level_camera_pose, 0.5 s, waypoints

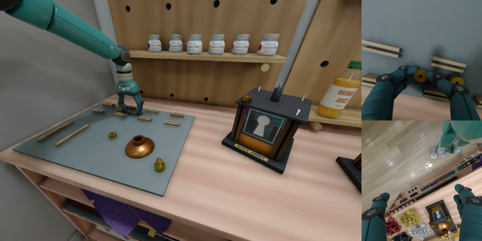R 345 -69 -206, 0 100 0, -71 0 71, 126, tips 0 -75 146, 12 74 147, -12 74 147. L -226 292 551, 0 100 0, -99 0 10, 17, tips 0 17 145, 12 -16 146, -12 -19 146. Base. Head 45 32. Camera 317, 0 53 85, 100 0 0
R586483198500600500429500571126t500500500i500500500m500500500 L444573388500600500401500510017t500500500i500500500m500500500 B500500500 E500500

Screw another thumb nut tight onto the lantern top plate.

L447567385500600500401500511002t500487495i500509497m500511496 E499500
